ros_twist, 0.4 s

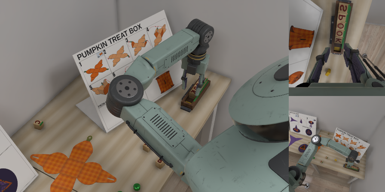R 651 -273 84, 4 0 -100, -86 -50 -3, 42. Base. Camera -75 479 1021, 58 -43 -69, -59 -80 0

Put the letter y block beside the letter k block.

twist: {linear: {x: -0.071, y: 0.214, z: 0.001}, angular: {x: -0.15, y: -0.34, z: 1.15}}
gripper: {position: 0.042}
cmd_vel: {linear: {x: 0.000, y: 0.000}, angular: {z: 0.000}}
